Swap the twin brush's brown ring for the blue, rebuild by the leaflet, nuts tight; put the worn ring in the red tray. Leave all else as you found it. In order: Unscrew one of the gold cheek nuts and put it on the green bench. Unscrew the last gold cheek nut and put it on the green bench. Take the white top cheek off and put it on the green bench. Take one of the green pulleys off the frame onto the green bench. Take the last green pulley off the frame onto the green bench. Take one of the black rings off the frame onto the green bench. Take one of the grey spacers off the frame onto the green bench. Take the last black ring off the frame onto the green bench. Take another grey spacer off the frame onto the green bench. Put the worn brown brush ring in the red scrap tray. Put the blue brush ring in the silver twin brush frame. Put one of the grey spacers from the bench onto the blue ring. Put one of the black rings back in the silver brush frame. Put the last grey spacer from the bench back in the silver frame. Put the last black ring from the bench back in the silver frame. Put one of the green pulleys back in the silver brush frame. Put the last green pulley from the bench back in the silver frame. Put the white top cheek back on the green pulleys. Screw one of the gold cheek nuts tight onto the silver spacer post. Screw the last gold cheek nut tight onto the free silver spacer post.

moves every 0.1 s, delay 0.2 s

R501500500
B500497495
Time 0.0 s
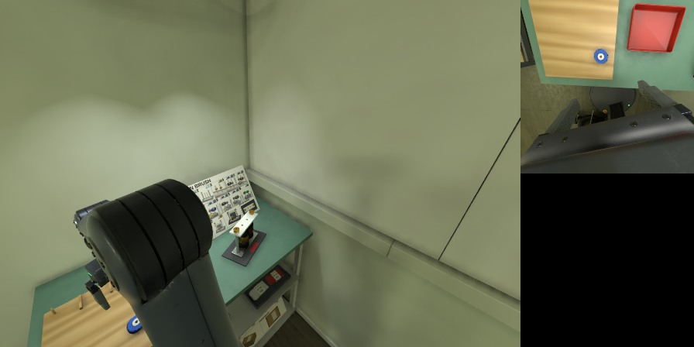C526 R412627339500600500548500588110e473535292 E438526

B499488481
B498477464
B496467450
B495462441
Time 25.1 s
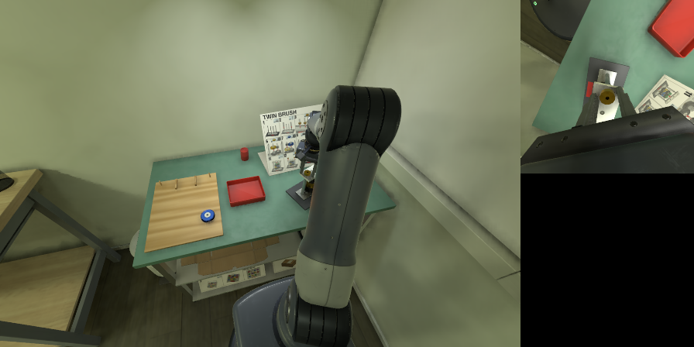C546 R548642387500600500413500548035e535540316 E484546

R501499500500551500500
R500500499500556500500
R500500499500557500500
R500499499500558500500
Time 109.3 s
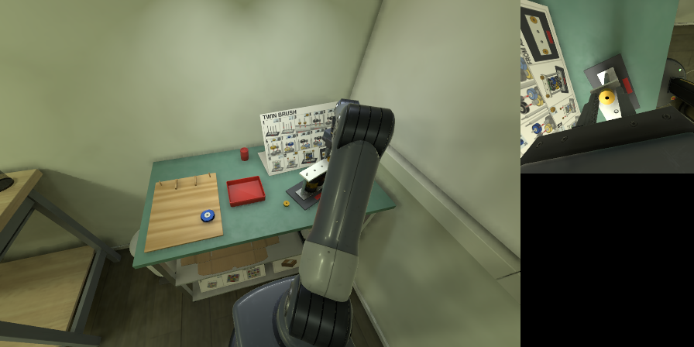C546 R576642407501600499527499404034e549556332 E484546

R500500499500557500500
R499500499500557499500
R500499499500555499500
R500499499501545500500
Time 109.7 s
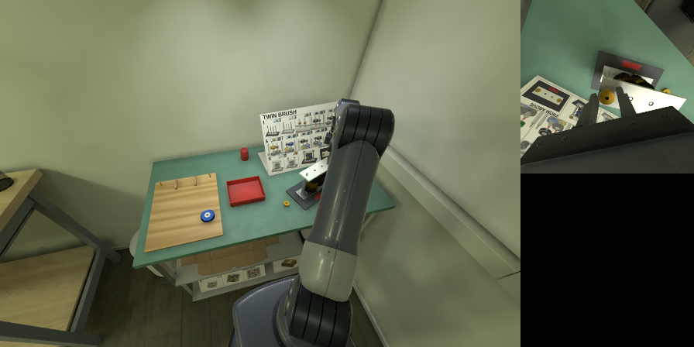C546 R576642407500600499442499418034e549556332 E484546

R500499499501533500482
R500499499500518500500
hold
R499499499
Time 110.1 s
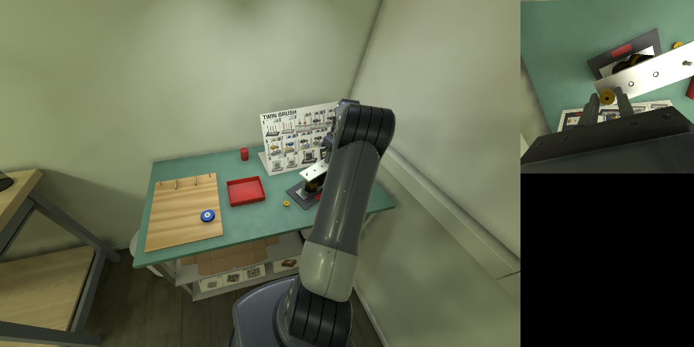C546 R576642407500600500410500457026e549556332 E484546

hold
hold
R499499499500488500500
R499499499500474500500
R499499499500460500500
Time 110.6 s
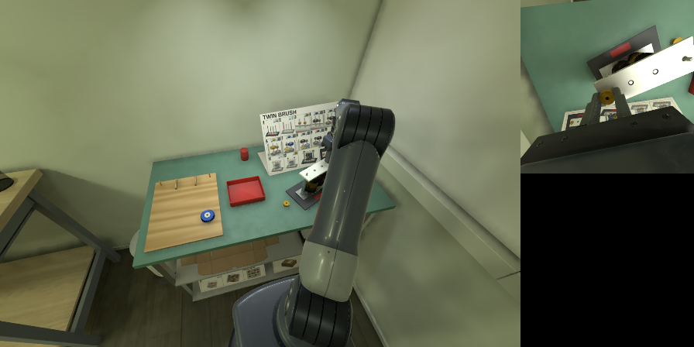C546 R576642407500600499413500451025e549556332 E484546

R499499499500448500500
R499499499500443500500
R499499499500442501500
R499499499500442501500
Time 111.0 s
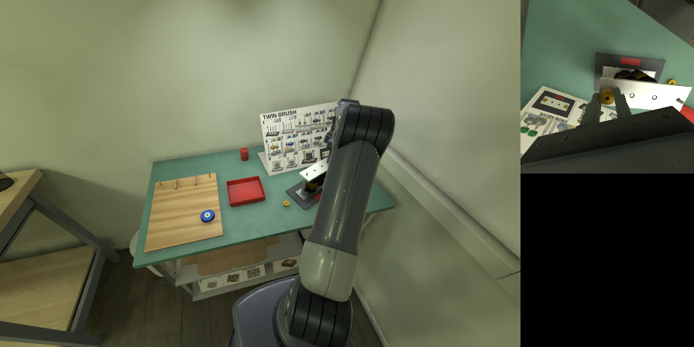C546 R576642407501600499467500406025e549556332 E484546

R499499499500442501500
R499499499500443501500
R499499499500444501500
R499499498500444500500
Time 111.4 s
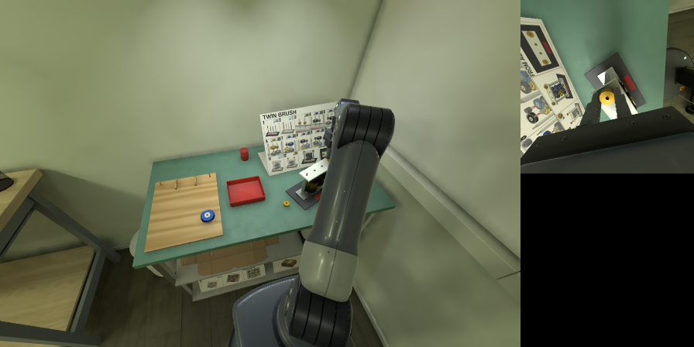C546 R576642407501600500552500414025e549556332 E484546

R499499498500442500500
R499499498499443501500
R499499498499443501500
R499499498500442500500
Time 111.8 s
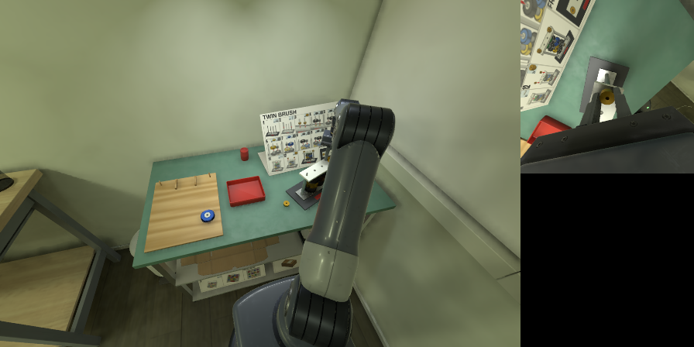C546 R576642407501600500599499483025e549555332 E484546

R499499498500443500500
R500499498500444501500
R500499498500442501500
R500499498500443500500
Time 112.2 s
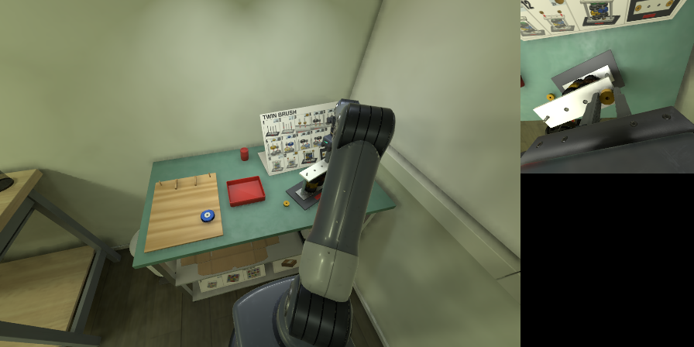C546 R576642407500600501576499565025e549555332 E484546

R500499499500444500500
R500498499499443500500
R500498499500444500500
R500498499500442500500
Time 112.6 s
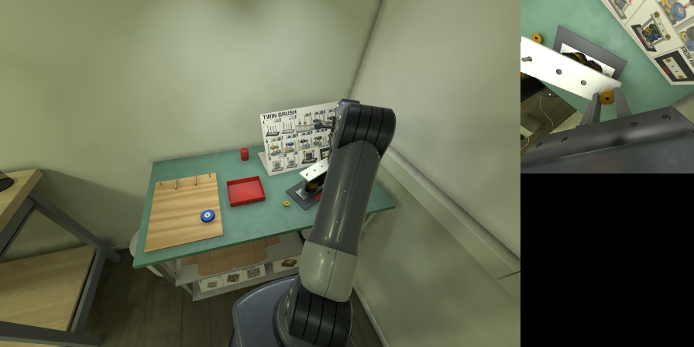C546 R576642407500600500500500600025e549555332 E484546

R500497499500445500500
R500497499500455501500
R500498499500467501500
R500499499500483500500
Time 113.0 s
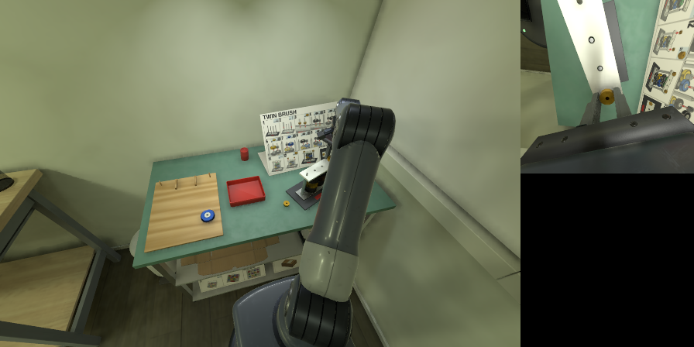C546 R576641407500600500428500570025e549555332 E484546

hold
R499499499501499500500
hold
hold
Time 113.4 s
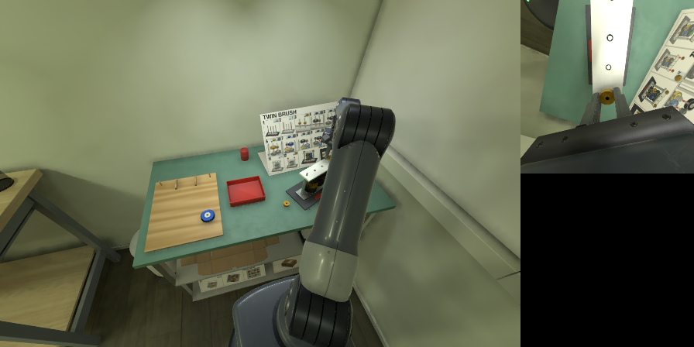C546 R576641407500600500418500558025e549555332 E484546

R501493499
R501486498
R502484495
R504485493500502499500
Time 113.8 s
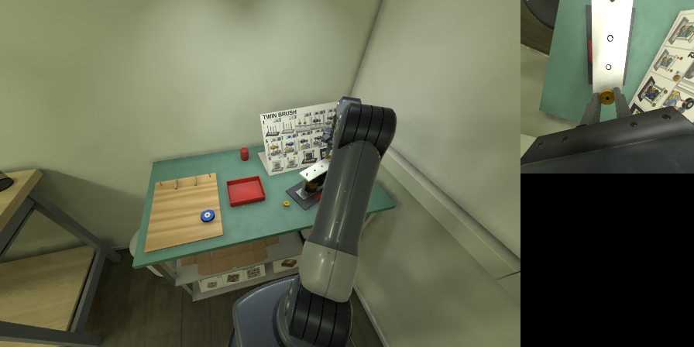C546 R576639407500600500418499558025e549554331 E484546

R505490493499511499500
R504495493499522500500
R507498489500533500500
R511498483500540500500
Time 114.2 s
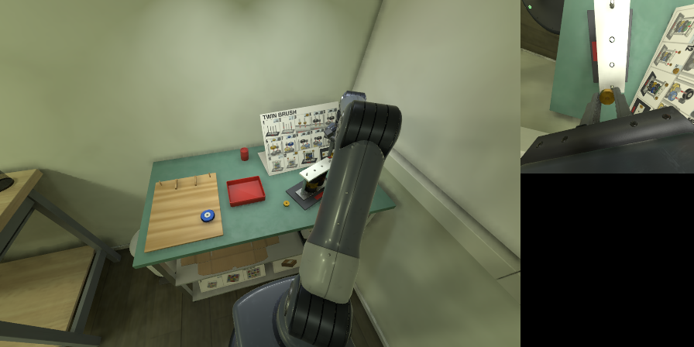C546 R578634404500600500429500571025e549552329 E484546

R514498478500546500500
R516499476500551499500
R516499476500552499500
R516499476500553500500
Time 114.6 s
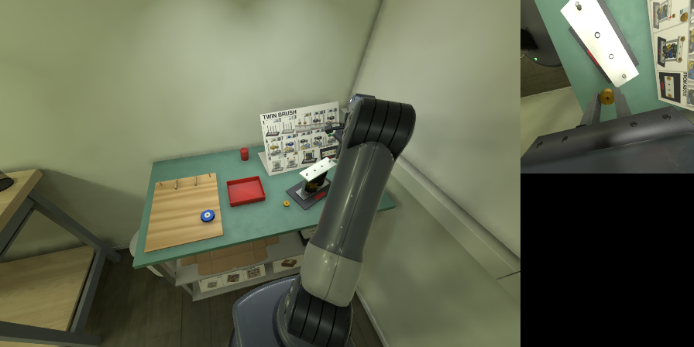C546 R584634396500600500491500600025e551548323 E484546

R514500477500552500500
R513501479500550500500
R510502483500543500500
R507504488499536500500
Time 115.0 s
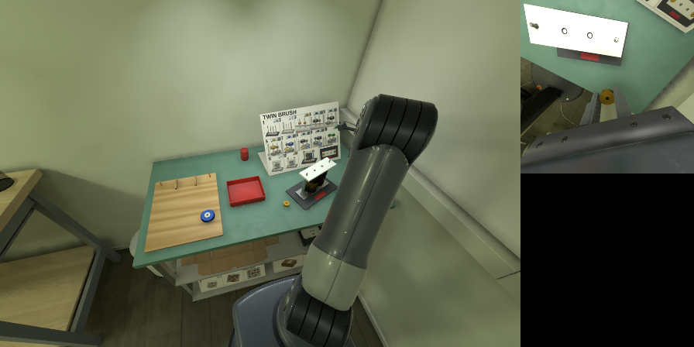C546 R590635386500600500564500577025e553545317 E484546

R505507492499532500500
R505510493500533499500
R503517494500540499500
R502523496500549500500
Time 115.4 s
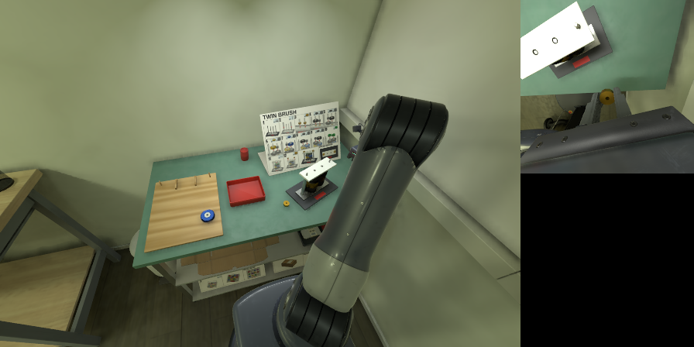C546 R593639381500600500597500526025e554544316 E484546

R501527498500552500500
R500527499500552500500
R499526499500549500500
R499522499500542499500
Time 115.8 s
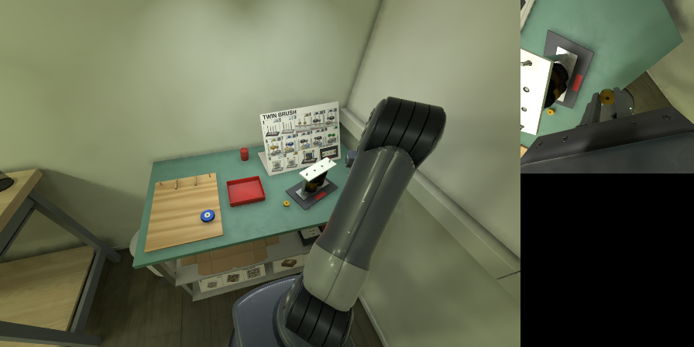C546 R594649381500600500591500459025e556547319 E484546

R500516500500533499500
R500512500501523500500
R500516499501512500500
R499523499
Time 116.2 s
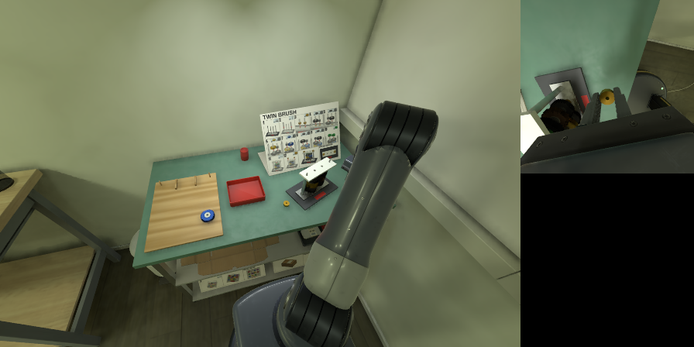C546 R594657381500600500559500419025e558550322 E484546

R499530499
R500533499
R500531499
R500527499
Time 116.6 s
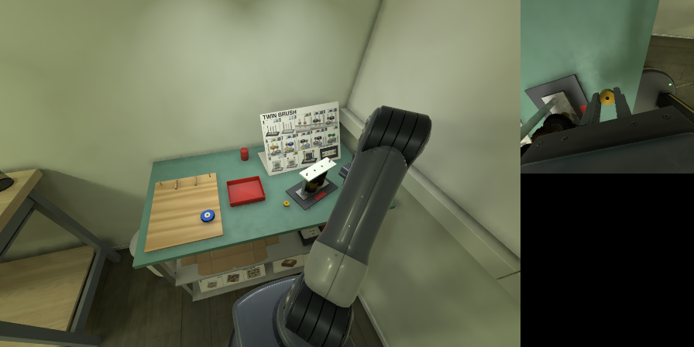C546 R594670381500600500557500418025e561556327 E484546

R499519499
R500511499
R500505499
hold
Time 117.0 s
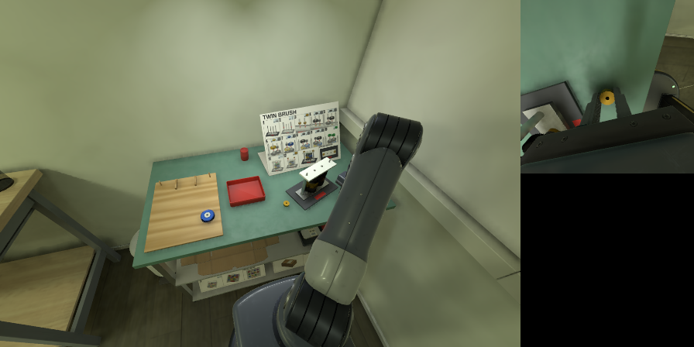C546 R593679381500600500557500418025e563560330 E484546

hold
R499500500500500500515
hold
hold
R500499499
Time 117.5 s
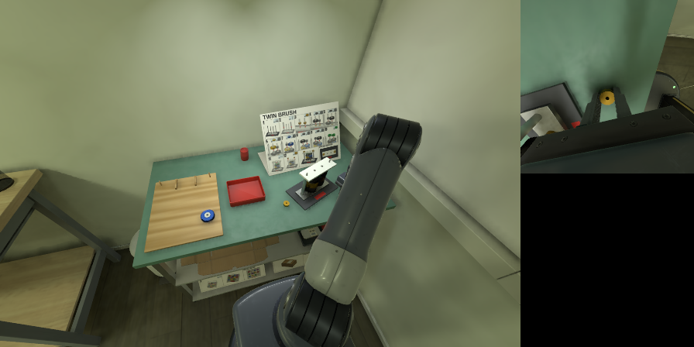C546 R593680381500600500557500418032e563561331 E484546

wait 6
R499500500
hold
hold
hold
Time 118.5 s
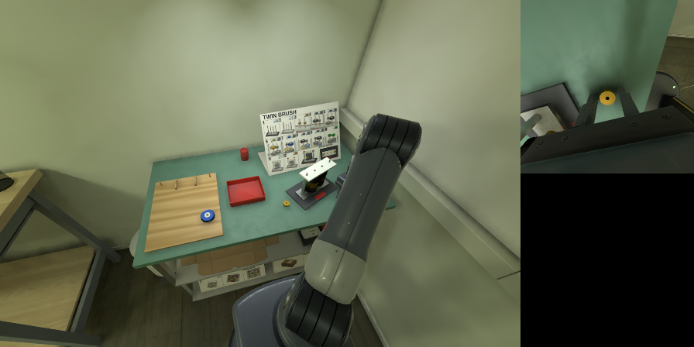C546 R593680381500600500557500418040e563561331 E484546

R500493499
R500485499
R500473500
R500462500
R500450500
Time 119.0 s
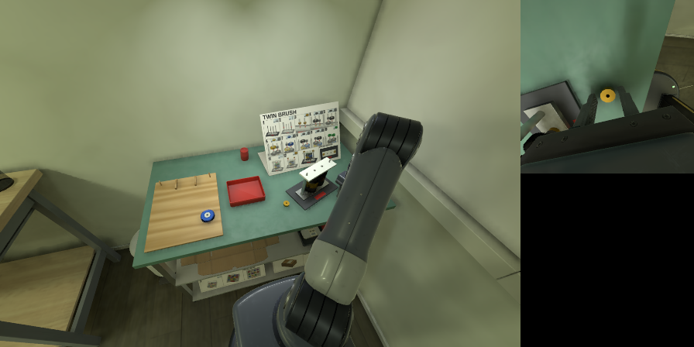C546 R593676381500600500557500418040e562557328 E484546

R500443499500500500534
R499441500
R496444501
R487453506
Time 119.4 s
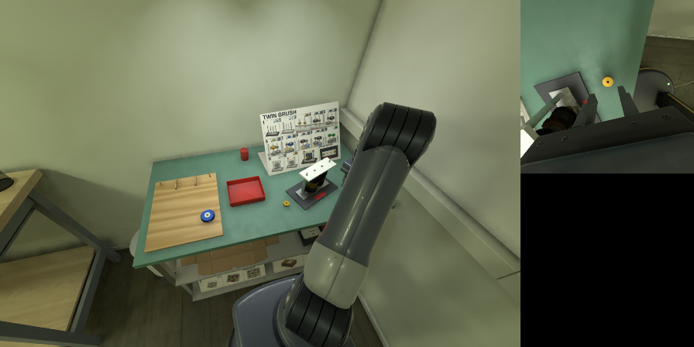C546 R593653381500600501557500418047e556547319 E484546

R476466511
R463481518
R454492523
R453498523
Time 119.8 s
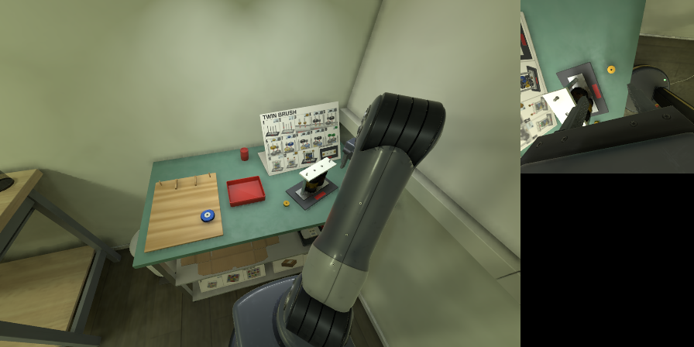C546 R587634384500600500557500418074e551542315 E484546

R459500519
R468502515
R476505512
R486507507
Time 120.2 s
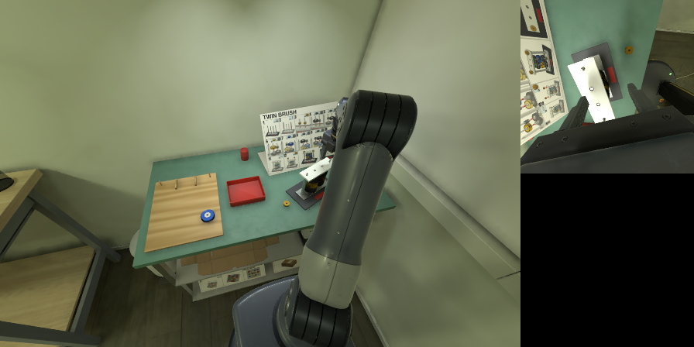C546 R567634394501600500557500418074e543544320 E484546

R495507502
R500504499
hold
R500500499
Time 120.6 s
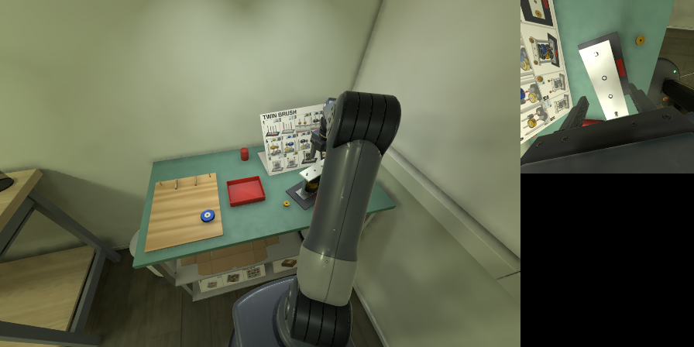C546 R562637397500600500557500418074e542545322 E484546

hold
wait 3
R500503499
R500509499
R501514500
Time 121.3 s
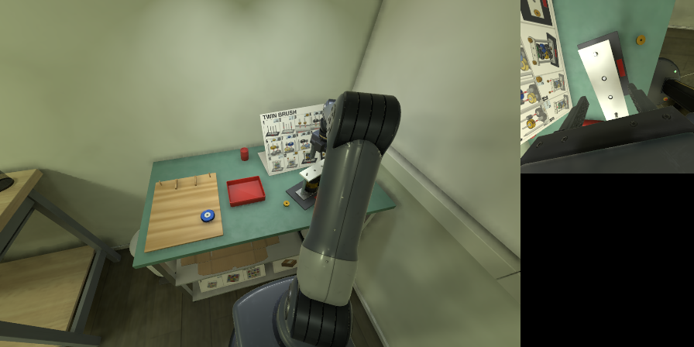C546 R562638397500600500557500418074e542545323 E484546

R501516500
R500513499
R500508499
R500503499
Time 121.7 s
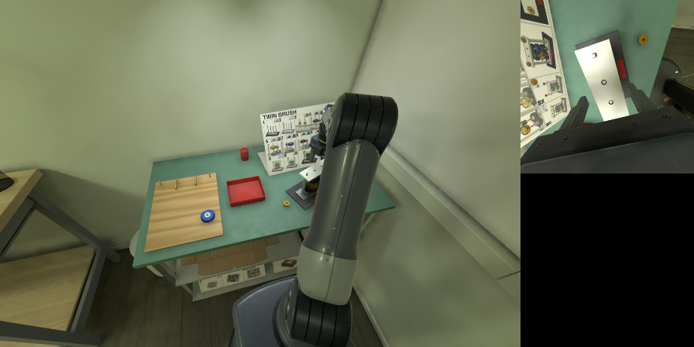C546 R562644397500600500557500418074e542547325 E484546

R500501499
hold
R500499499500500500471
hold
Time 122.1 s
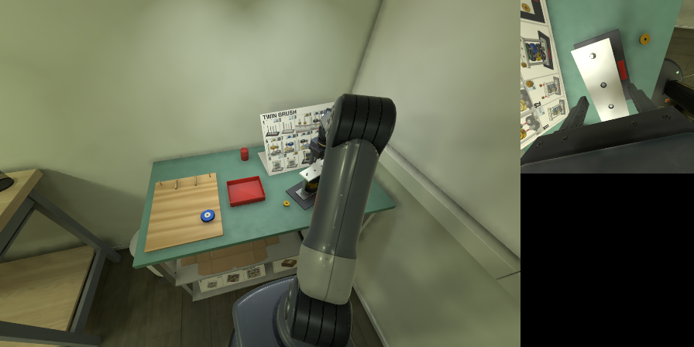C546 R562646397500600500557500418074e542548325 E484546

hold
hold
hold
hold
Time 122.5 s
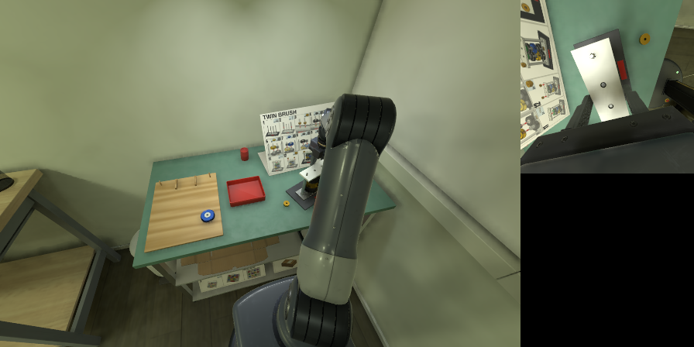C546 R562646397500600500557500418056e542548325 E484546

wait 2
R500494500
R500489500
R500485499
R499483498
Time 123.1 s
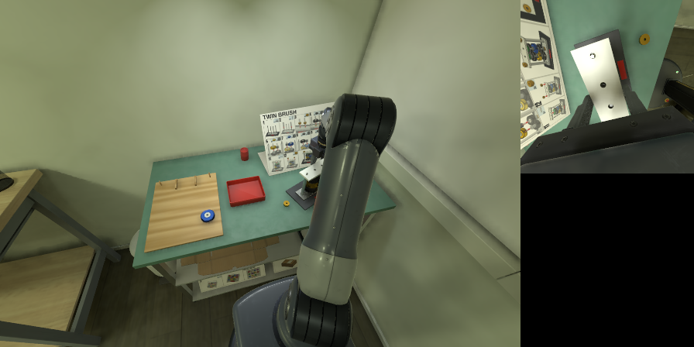C546 R562644397500600500557500418055e542547325 E484546

R497482497
R494484495
R490487492500501500500
R484491487499503500500
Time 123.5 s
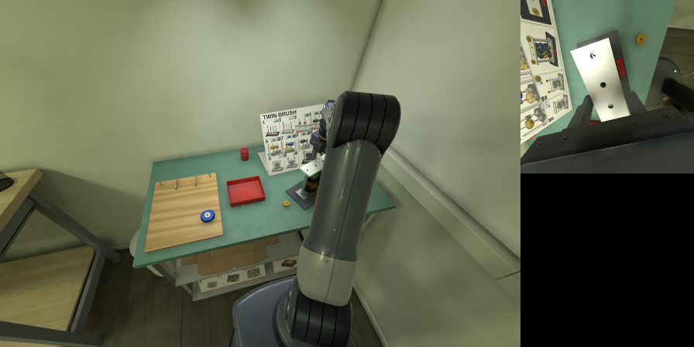C546 R561637396500600500557500418055e541544321 E484546

R474495479499504500500
R465497473500505500500
R458498468500506500500
R454500464500507500500
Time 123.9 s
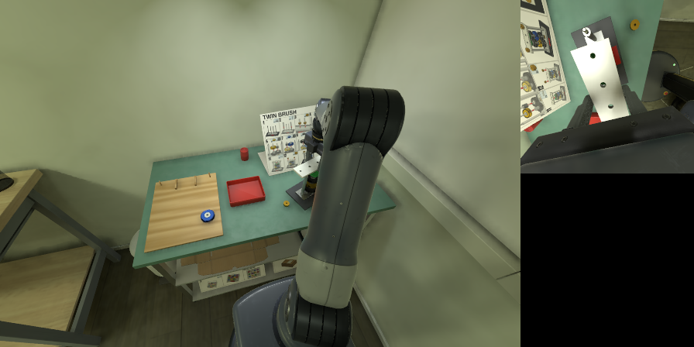C546 R549634388500600500552500414055e535539314 E484546

R452502462500508500500
R453505463500508501500
R457516467500508501500
R462528470500509501500
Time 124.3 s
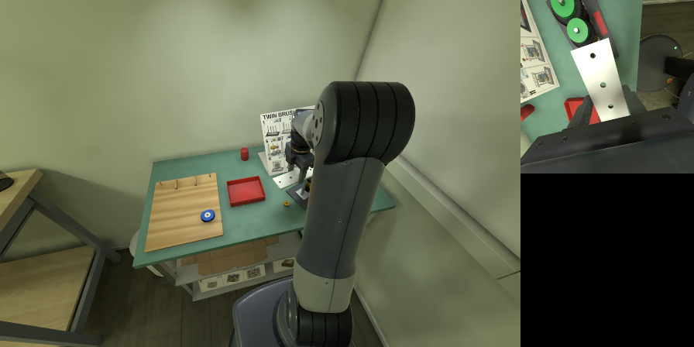C546 R526636371501600500540500408055e528533301 E484546

R468541475499509500500
R475548481500508500500
R482549486500506501500
R486545488500506501500
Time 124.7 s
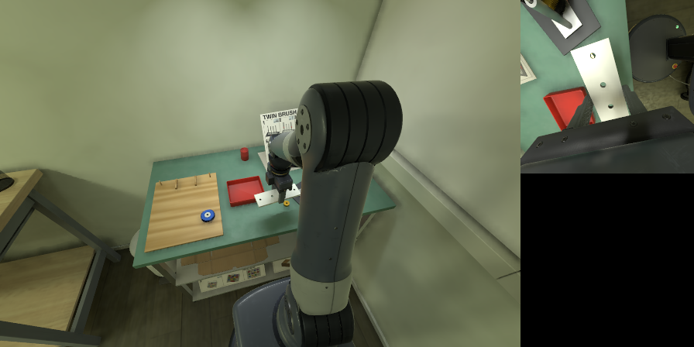C546 R514654360501600500529500404055e524533303 E484546

R490541491500505500500
R493536494500503500500
R497530496
R499526497
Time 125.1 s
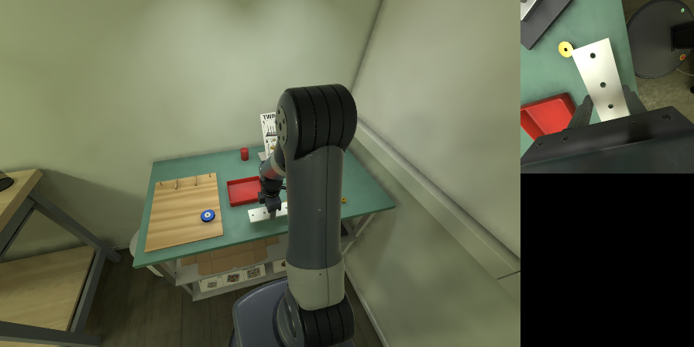C546 R509671358500600499523499403055e518540316 E484546

R500518499
R501511500
R501504500
hold
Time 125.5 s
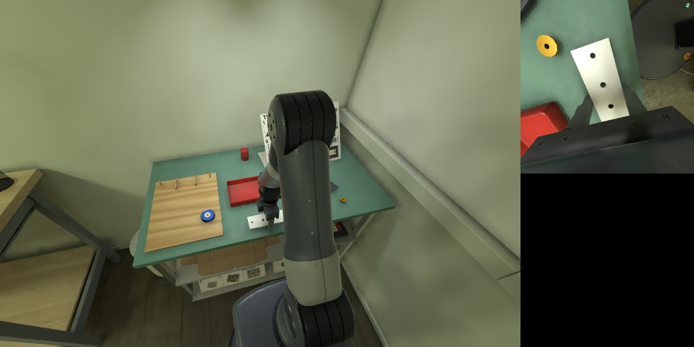C546 R509680358500600499522499403055e516545323 E484546

hold
R500500499500500500515
hold
hold
hold
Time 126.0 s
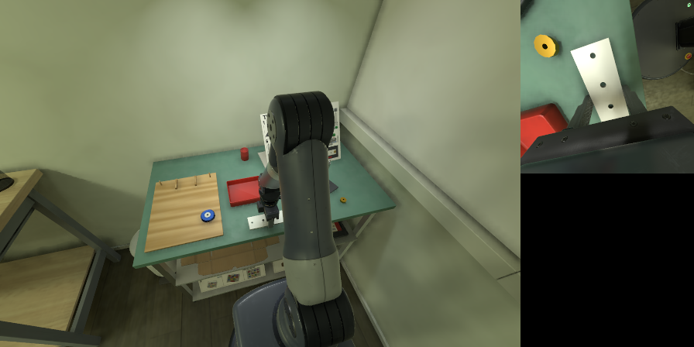C546 R509680358500600500522500403062e516545323 E484546

hold
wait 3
R502500500
hold
hold
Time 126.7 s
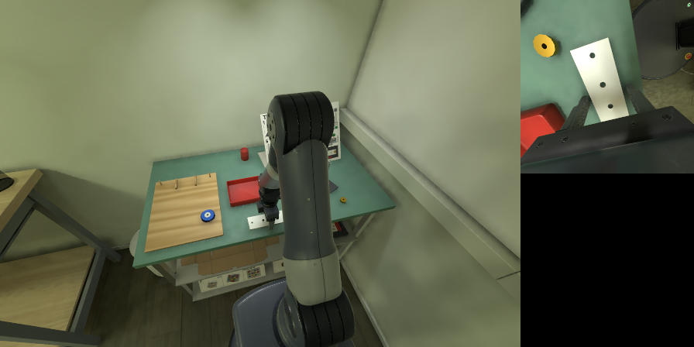C546 R509681358500600500522500403070e516546323 E484546

hold
R500493499
R501484500
R503471502
R508460505500499500486
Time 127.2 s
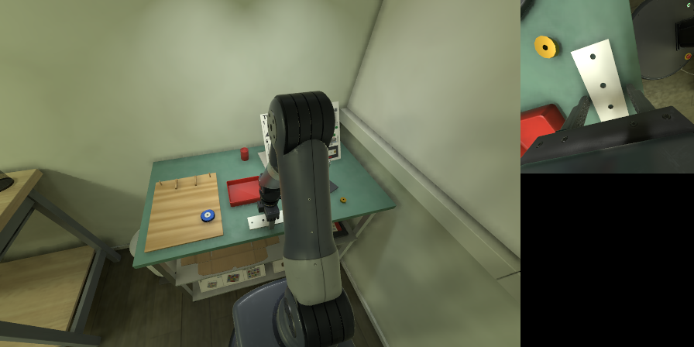C546 R509678358500600500522499403070e517544321 E484546

R518454513500496500500
R528453521500492500500
R533454525500490500500
R535455526500490500500
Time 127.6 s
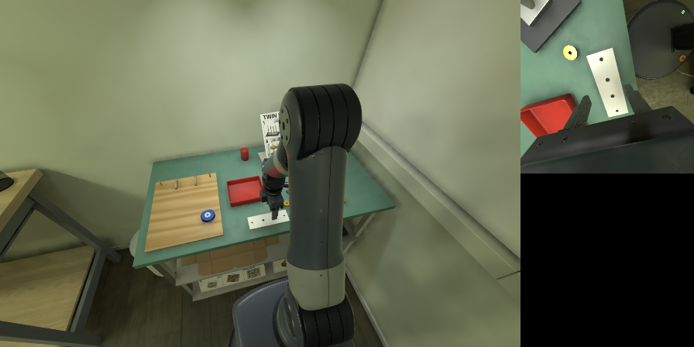C546 R515661362500600500527500404056e523536309 E484546

R536458527500490500500
R538462529500490500500
R542471532500491500500
R546482534500491499500
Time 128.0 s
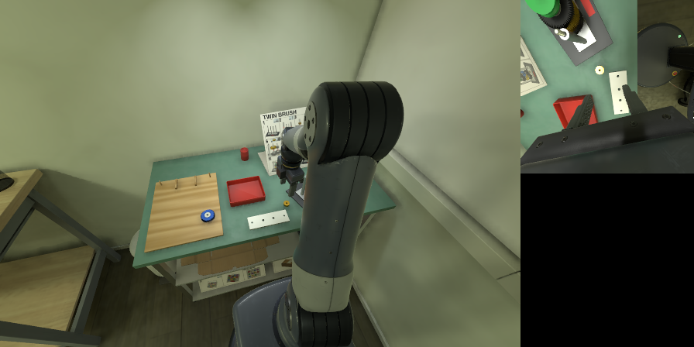C546 R531640373500600500542500409056e531533304 E484546

R545491534500492499500
R540498530500493500500
R531505523500494500500
R522510515500496499500
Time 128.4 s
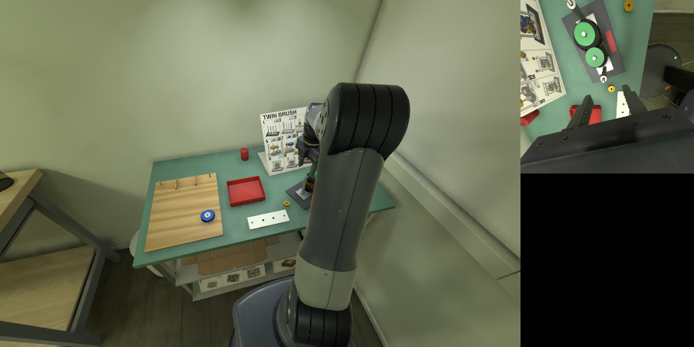C546 R549634388500600500553500415056e537540315 E484546

R512511508
R504509503
hold
R500501499
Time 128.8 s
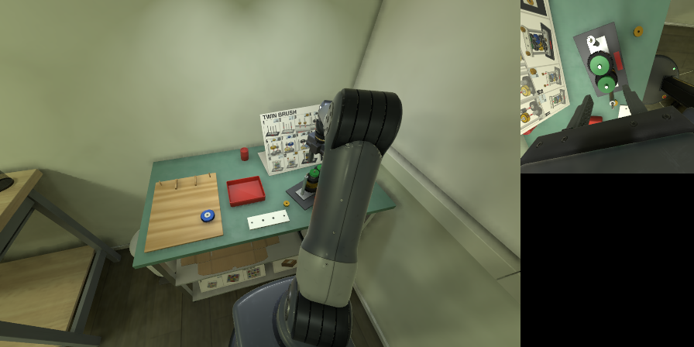C546 R558638394500600499557499418056e540544321 E484546

hold
hold
hold
R500505499
R500511499
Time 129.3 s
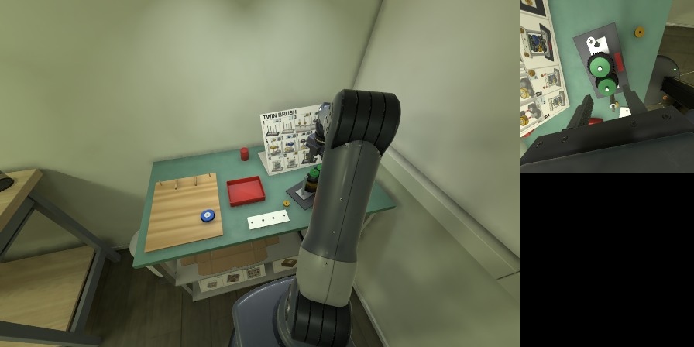C546 R558639394500600500557499418056e540544321 E484546

R500517500
R499520499
R499516499
R500509499
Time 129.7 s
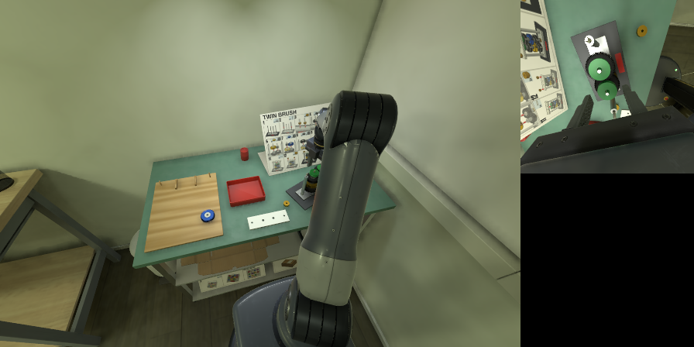C546 R557647394500600499557499418056e540546323 E484546

R500504499
hold
hold
R500499499500499500475
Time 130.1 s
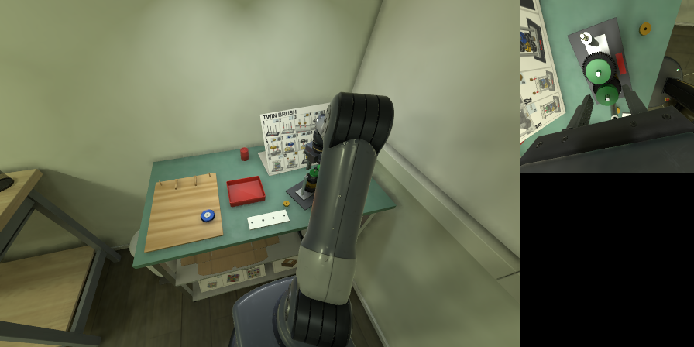C546 R557649394500600500557499418056e540546324 E484546

hold
hold
hold
hold
hold
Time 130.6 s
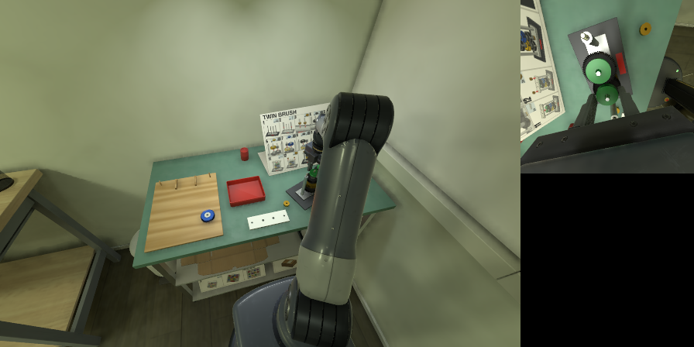C546 R557649394500600500557499418037e540546324 E484546

R501500500500500500492
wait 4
R500494500
R500486500
R500479500
R500475499
